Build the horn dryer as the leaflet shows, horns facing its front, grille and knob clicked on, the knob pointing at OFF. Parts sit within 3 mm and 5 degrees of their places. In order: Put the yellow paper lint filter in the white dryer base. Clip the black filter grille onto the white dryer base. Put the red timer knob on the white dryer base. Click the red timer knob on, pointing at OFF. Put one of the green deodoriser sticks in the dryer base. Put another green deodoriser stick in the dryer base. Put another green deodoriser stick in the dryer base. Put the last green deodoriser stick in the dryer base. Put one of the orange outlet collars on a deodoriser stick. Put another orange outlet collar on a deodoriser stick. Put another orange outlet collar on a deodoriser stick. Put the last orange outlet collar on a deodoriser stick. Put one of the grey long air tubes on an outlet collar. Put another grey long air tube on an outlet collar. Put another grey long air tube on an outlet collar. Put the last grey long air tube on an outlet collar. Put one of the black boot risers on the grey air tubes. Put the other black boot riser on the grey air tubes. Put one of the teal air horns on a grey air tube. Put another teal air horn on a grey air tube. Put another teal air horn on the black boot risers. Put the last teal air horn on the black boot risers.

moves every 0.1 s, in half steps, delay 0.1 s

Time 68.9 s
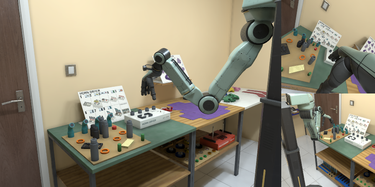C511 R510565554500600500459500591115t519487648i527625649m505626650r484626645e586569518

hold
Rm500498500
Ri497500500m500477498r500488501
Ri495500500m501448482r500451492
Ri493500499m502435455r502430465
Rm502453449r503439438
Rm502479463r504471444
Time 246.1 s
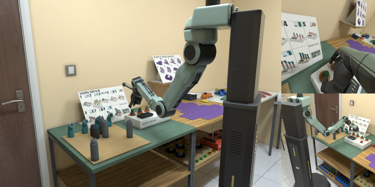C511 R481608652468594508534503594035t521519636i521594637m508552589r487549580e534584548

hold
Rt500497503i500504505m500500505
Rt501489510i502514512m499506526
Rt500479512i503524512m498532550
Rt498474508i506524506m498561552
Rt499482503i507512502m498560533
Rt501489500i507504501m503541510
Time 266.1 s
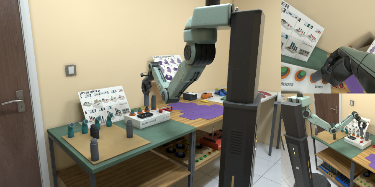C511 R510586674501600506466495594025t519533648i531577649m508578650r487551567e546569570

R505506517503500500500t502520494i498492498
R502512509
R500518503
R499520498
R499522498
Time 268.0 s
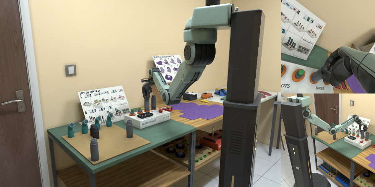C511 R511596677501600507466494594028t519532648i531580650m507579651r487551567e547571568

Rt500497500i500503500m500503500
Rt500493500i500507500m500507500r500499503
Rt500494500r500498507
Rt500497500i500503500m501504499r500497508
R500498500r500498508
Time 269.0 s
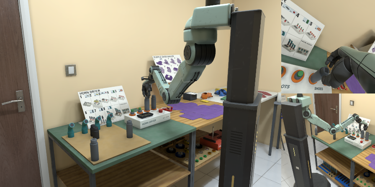C511 R511590676501600508466493594043t519525648i531588650m508587650r487548579e546570569

R481490445495496504500
R477506425495496507500
R472514410494496508500
R469518404492494507500
R469518404492494507500
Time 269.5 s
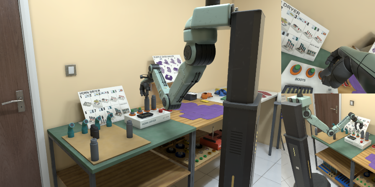C511 R504589657495600504463494593043t519525648i531588650m508588650r487548580e546581557

R469520404492494507500
R469520404492496507500
R469520404492496507500
R469520404492494507500
R469518404492494507500
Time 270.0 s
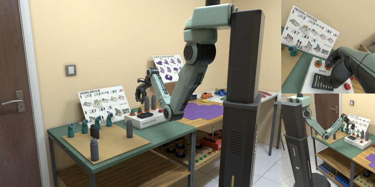C511 R496594630489599499459496591043t519525648i531588650m508588650r487548580e546592540

R468518403492494507500
R468518403492494507500
R469520404491494508500
R469520404491496508500
R469518404492496507500
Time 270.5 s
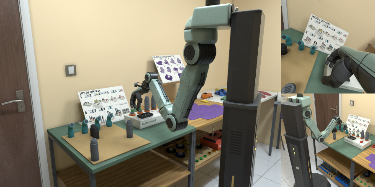C511 R487599603482598493455498589043t519525648i531588650m508588650r487548580e549599523

R472518410494494505500
R474518419494494505500
R480516438494496505500
R487516461495498504500
R494518481
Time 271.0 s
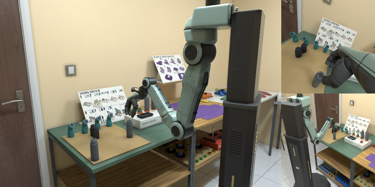C511 R480603581478597488452499587043t519525648i531588650m508588650r487548580e554603511

R498518494
hold
hold
R500500500
hold
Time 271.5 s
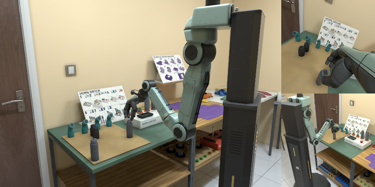C511 R479606580477597487451500587043t519525648i531588650m508588650r487548580e555603509

hold
R500508500
R500516500
R502526499
R500532497t500501500i500499500m500499500
R499528498t500504500i500495500m500495500
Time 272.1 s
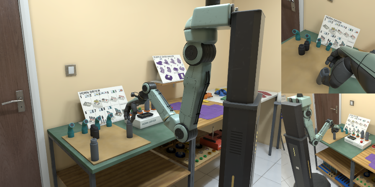C511 R480611580477597487451500587043t519525648i531588650m508588650r487548580e556604508

R500520500t500508500i500492500m500492500
Rt500510500i500490500m500489500
R500502500t500510500i500489500m500489500
Rt501502500i500499500m500498499
Rt502514496i499497498m499494496r500501497
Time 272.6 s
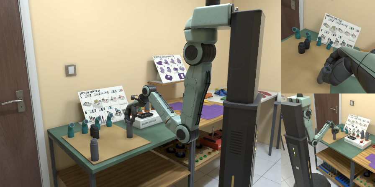C511 R479614580477597488451500587028t519531649i531577650m508579651r487548580e558604505

Rt503526491i498492496m499489494r500500496
Rt502528490i498488496m499486494
R500498500t502528491i498485496m500482494r500500497
R500492500r500500497
R500482500t501520494i499489497m500485495r500500497
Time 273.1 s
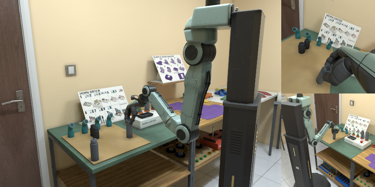C511 R479613579477597488451500587025t520535648i530578650m508580650r487548574e558604506

R500472500t501518495i499491498m499487495r500501497
R501466504r500501497
R504468520r500501497
R509474537
R513474560500498497500i499490497r500501497
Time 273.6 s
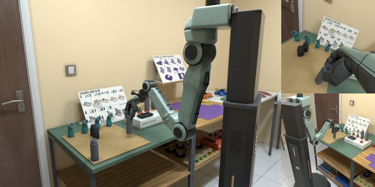C511 R481606584477597488451500587026t520534648i531578650m508580650r487550570e554603512

R516470579502498499500
R520468589502500499500t501520494r500501498
R522466592503500497500t501524493i498488497m500486494r500502499
R522464592504500499500t502527491i498487496m499484493
R521466593t502528490i498486495
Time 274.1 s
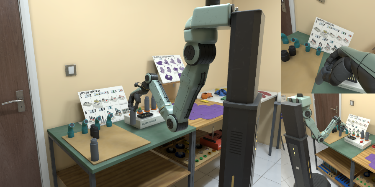C511 R486597608479597489450499587025t519534648i531577650m508580650r487552567e548596531

R521466593504500499500
R521466593m500483493
R521466593504500499500
R522466592
R522464592504500499500
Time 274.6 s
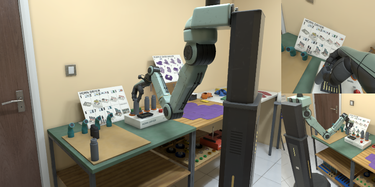C511 R491588632480598490450498586025t518535648i531577650m508580650r487552567e546588548

R521466591
R519470585504502499500
R518472575504502499500
R512482553504500499500
R506496534t504527491m499483492
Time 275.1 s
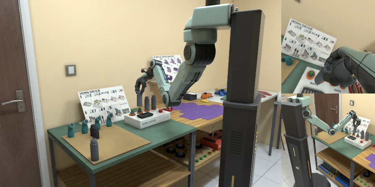C511 R497580657481598492449497586025t518535648i531577650m508580651r487552567e547572567

R502514517
R500524506t504524492i498488496m499484493
R499528498t503518495i498491497m500487494
R499520498
R502510499
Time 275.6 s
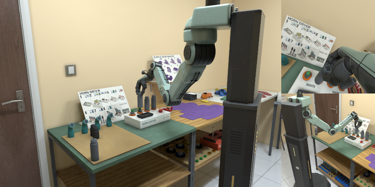C511 R497585659481598493450496586025t519534648i531578650m508579650r487552567e547573567

hold
hold
hold
R497502505503500500500
R496504514504500499500
R496504520506500498500
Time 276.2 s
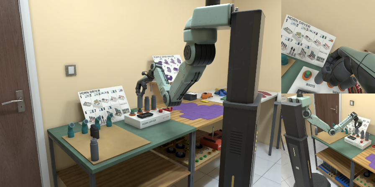C511 R497586660481598495450495586025t519534648i531578649m508579650r487552567e547573567

R496506522506500498500
R497510518
R499514508
R500518503t502521494
R500524500502500499500
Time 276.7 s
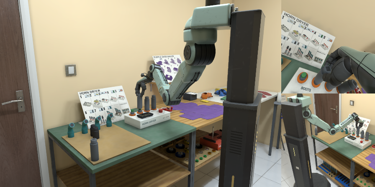C511 R497588664483598497449493586025t519534648i531578649m508579650r487552567e547572567

R500528500
R500528500t502520494
R500524500
R500518500
hold
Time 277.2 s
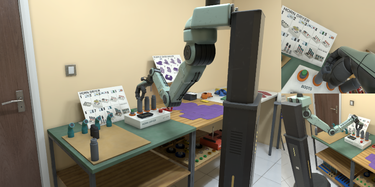C511 R497596665483599498449493586025t519534648i531578649m508579650r487552567e547574565

hold
Rt501516496i499492498m500489496
R500500500t500506499i500497500m500496499
Rt500499500i500501500m500501500
R499498498
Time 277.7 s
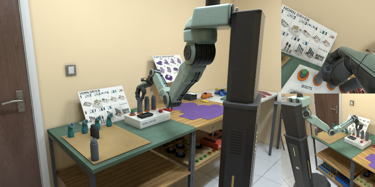C511 R497596664483599498449493586027t519533648i531579650m508580650r487552567e547574565

Rt500499500m500501500
Rt500499500i500501500m500502500
Rt500497500i500503500m500504500
Rt501494500i500506500m500506500r500498503
Rm500504500r500497507
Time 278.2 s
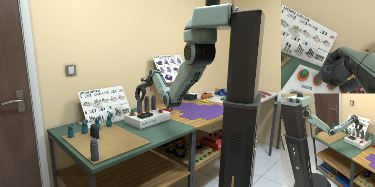C511 R496596664483599498449493586032t519531648i531581650m508583650r487552567e547574565

Rr500497509
R500498500t500499500r500498508
R500488500r500499505
R502474499t500498500i500502500m500502499r500500503
R498460491r500500502
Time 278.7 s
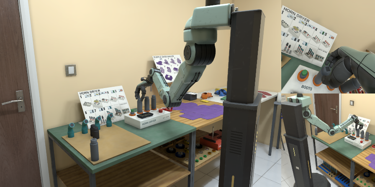C511 R497593664483599498449493586041t520526648i531586650m508586650r487548578e547574566

R491454481m500501500
R483468459
R477490438497498500500
R468504419496496501500
R464510407
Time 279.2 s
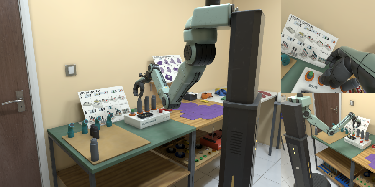C511 R491587651483598497449493585044t520525648i531588650m508588650r487548580e544578560

R461514401496498501500
R460514400496496501500
R463512400
R463512400496496501500
R461512401496496501500
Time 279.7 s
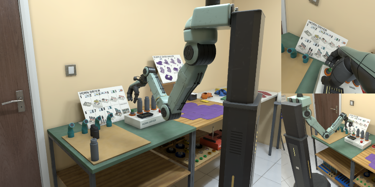C511 R482590626482598496447494585044t520525648i531588650m508587650r487548580e542588546

R461514401496496501500
R460514400496496501500
R461512401494496500500
R462512403
R462512403497496500500
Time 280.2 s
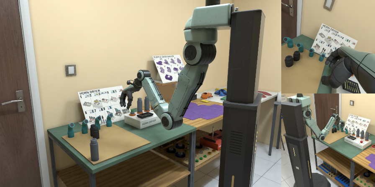C511 R470593595481598492445496583044t520525648i531588650m508587650r487548580e541596527

R461512401496494501500
R461510401
R462512403496496501500
R462512403
R462510403497496503500
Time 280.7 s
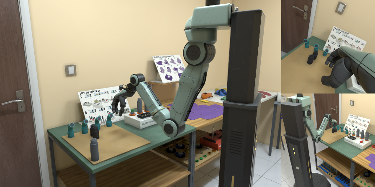C511 R461596570481598490442497581044t520525648i531588650m508587650r487548580e542600516

R462510403
R462512403497496500500
R462512403496496501500
R462510403496496501500
R462510403
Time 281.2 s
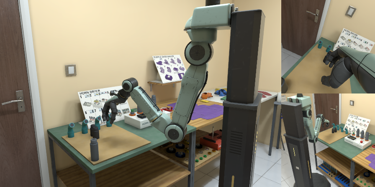C511 R450599543480597487440498580044t520525648i531588650m508587650r487548580e543602505

R462512403496496501500
R462512403
R465510408
R469510416496496501500
R475510435
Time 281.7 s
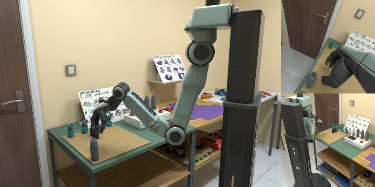C511 R439603514480597485438500578044t520525648i531588650m508587650r487548580e540602497

R483512456
R492514478
R498516494
R499510498
R500504500
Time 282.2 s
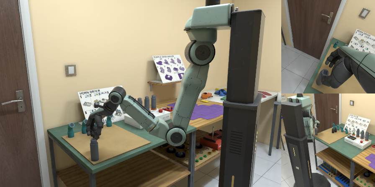C511 R437606507480597484437500578044t520525648i531588650m508587650r487548580e541602495

hold
hold
R500506500
R500514500
R501524502500498500500
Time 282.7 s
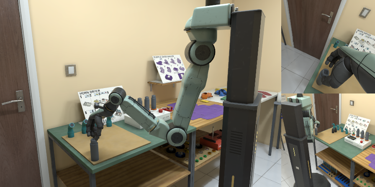C511 R437607507480597483437500578044t520525648i531588650m508587650r487548580e541602495

R501532502t500501500i500499500m500498500
R500528500t500505500i500495500m500494500
R500518500t500508500i500492500m500491500
Rt500510500i500489500m500490500
R500502500t500510501i500489500
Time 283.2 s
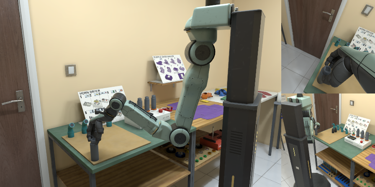C511 R437614507480597483436500577032t520530648i531582650m508581650r487548580e545603495

Rt500502500i499499500m500497499
R500502500t500504498i499501499m500496497r500500498
Rt500509497i499497498m500492497r500500497
Rt500512498i499493499m500490498r500500497
Rt500513498r500500497
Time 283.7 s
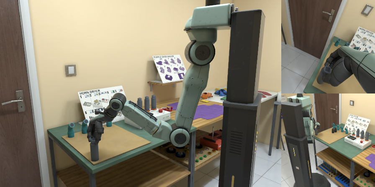C511 R437614508480597483436500577027t520532649i531577649m509579650r487548577e545603495

R502492499t501514497m499489497r500501497
R500484500t501515496r500501497
R498482501t502516496i499494498m499489496r500501497
R502486506t502517496i499493498
R508488522t502517496i499492498m499488496r500501498
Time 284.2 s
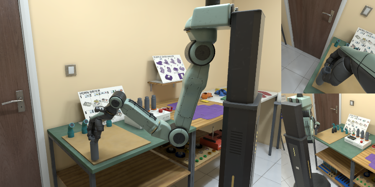C511 R437611508480597483436500577026t519532649i530577650m508579651r487549573e544602495

R513488542t502518496m499487495r500501498
R521488564t502519495i499491497
R527484583503500500500t502520494m500486494r500501498
R531480593t502521494i499490497
R533480596t502522494m499485494
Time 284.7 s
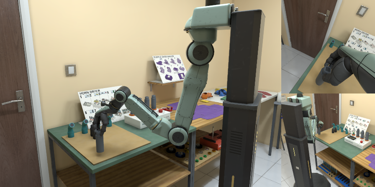C511 R443606527480597484436499577026t519533649i531576650m509578652r487551570e545603500

R535480597502500499500t502523493i499490497m499485493
R533480599504500499500t502524493i499489497m499484493
R532480597t503525493
R532480597t503526492i498488496m499483492
R532480597t503527492m499482492
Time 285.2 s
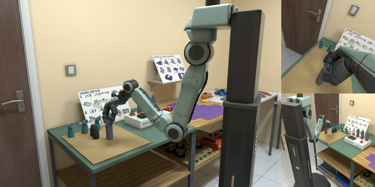C511 R451601552480597485436499577025t519533649i531576650m508578652r487551569e544602506

R532478597503500497500
R533480596t503529491i498487496
R533480596504502499500t503530490m499481491r500500499
R533480599
R533480599t504531489i498486495m499480490
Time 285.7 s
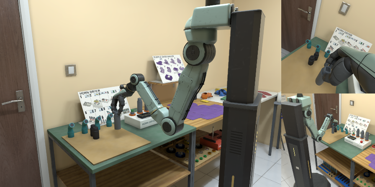C511 R461595582481597487436498577025t519533649i531576650m509578652r487551569e540598522

R535480597503500500500t504532489m498479490
R533480596
R532478597
R532478597503500497500t505532489r500501499
R533480596
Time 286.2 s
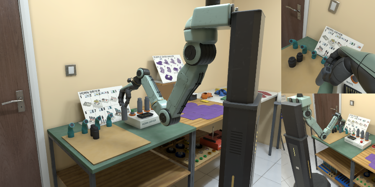C511 R471590609482598488435497576024t519534648i531576650m507578651r487551568e539590540

R533480596503502500500
R533480596
R533480596503500500500
R531480593504500499500
R529482584
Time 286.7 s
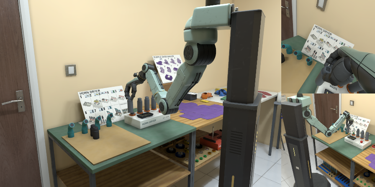C511 R480584636483598489435497576024t519534648i531576650m507578651r487552568e540579557

R521488564
R514496541
R506506519
R502514506
R500512500503500500500t503529490i498487496m500480490
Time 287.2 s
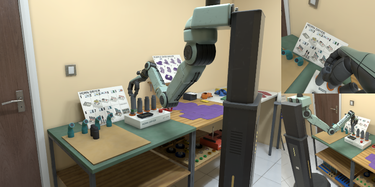C511 R483584647483598490435496576024t519534648i531576650m507578651r487552568e542574563

Rt503522493i498490497m501483492
hold
hold
R497500505
R495502510501500502500
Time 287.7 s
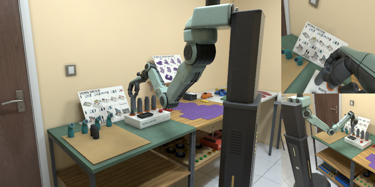C511 R483585647482598491435495576025t519533648i531576650m509578651r487552568e542575563

R493504517503500503500
R493506522502502506500
R493508519
R495508515503500503500t503523494
R497512508
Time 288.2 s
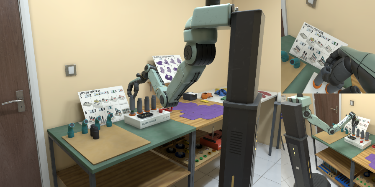C511 R481587652479597492436492576025t519533648i531576650m509578651r487552568e542574564

R500516503
R500520500
R500522500
R499526498
R499526498
